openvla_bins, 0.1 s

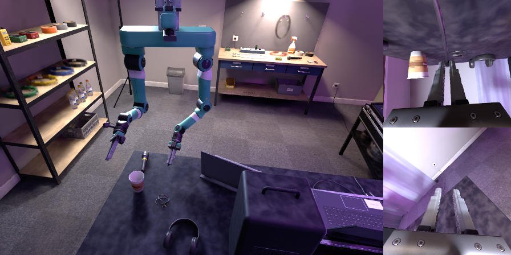R -420 152 1115, -18 82 -54, -63 32 71, 24. L -145 230 1446, -26 89 -37, 96 19 -21, 9. Base. Camera 1097, 3 -83 -56

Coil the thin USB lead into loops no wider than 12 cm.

129 129 129 129 127 127 76 129 129 128 129 128 128 25 128 128 128
